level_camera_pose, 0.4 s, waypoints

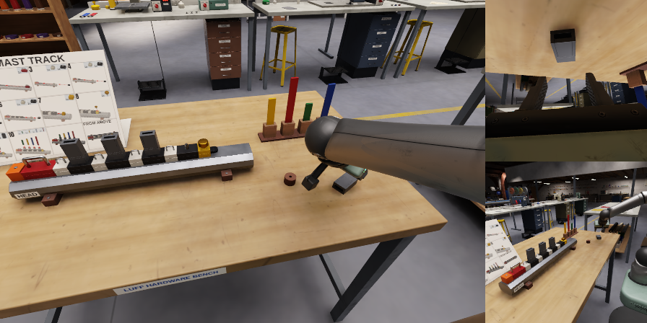R 272 402 444, 55 71 44, -63 0 78, 58. Base. Head -10 41. Camera 1330, 0 66 76, 100 0 0
R568600361555571544437500578058 B500500500 E500500

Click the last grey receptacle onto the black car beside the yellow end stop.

R568615361555570545436500577058
